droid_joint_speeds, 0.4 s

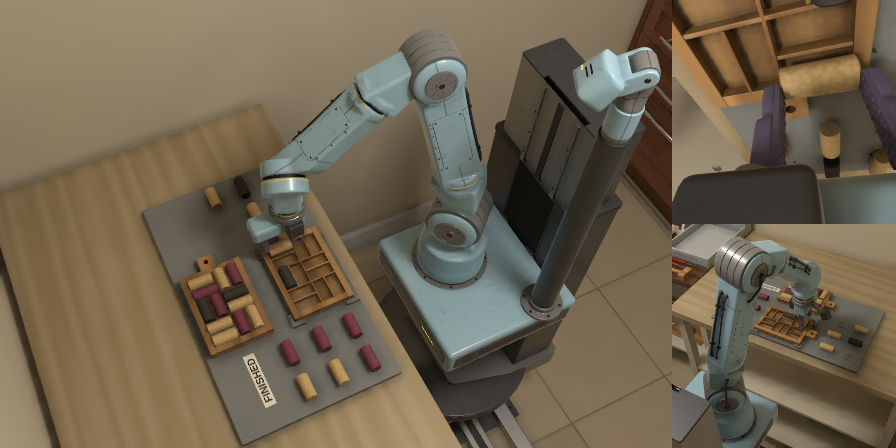R joints 49 9 38 126 -22 55 -110, 401 -87 62, 0 0 -100, 100 0 0, 47. Torso joints 379. Camera 703 745 1408, -25 -50 -83, -90 43 0

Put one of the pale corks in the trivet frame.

[-0.03, 0.05, -0.01, 0.04, -0.02, -0.09, 0.08, 0.48, 0.000]
